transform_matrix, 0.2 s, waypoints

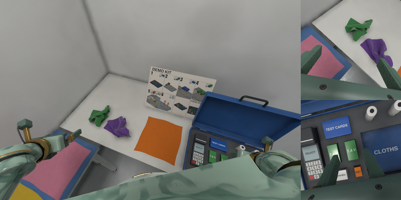R 141 -437 161, 29 -19 -94, -53 -85 1, 46. L 353 298 278, 67 0 -74, -1 -100 -1, 110. Base. Head -12 52. Camera 96 -15 748, 61 -12 -78, -20 -98 0
right matrix: 0.797 -0.528 0.293 0.141 -0.494 -0.849 -0.187 -0.437 0.347 0.005 -0.938 0.161; gripper: 0.046
left matrix: 0.745 -0.006 0.667 0.353 -0.010 -1.000 0.002 0.298 0.667 -0.008 -0.745 0.278; gripper: 0.110
base: 0.000 0.000 0.000
head: -0.201 0.900

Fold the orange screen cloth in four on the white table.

right matrix: 0.800 -0.524 0.294 0.150 -0.490 -0.852 -0.186 -0.437 0.347 0.005 -0.938 0.161
left matrix: 0.738 -0.006 0.675 0.353 -0.013 -1.000 0.006 0.298 0.675 -0.014 -0.738 0.278
base: 0.002 0.002 -0.022
head: -0.194 0.900
